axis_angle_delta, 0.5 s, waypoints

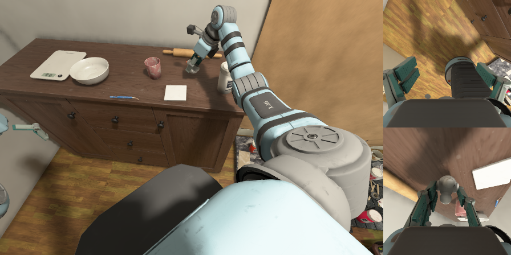R 562 -423 72, 46 16 -87, -40 92 -4, 44. L 553 212 64, 0 0 -100, 0 -100 0, 120. Camera 77 -44 496, 45 -35 -82, -61 -79 0

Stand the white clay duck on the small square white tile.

right position: -3.0 11.0 -0.8; rotation: 0.15 0.07 0.99 9.1; gripper: 3.1
left position: 0.0 0.0 0.0; rotation: -0.44 -0.89 -0.06 0.1
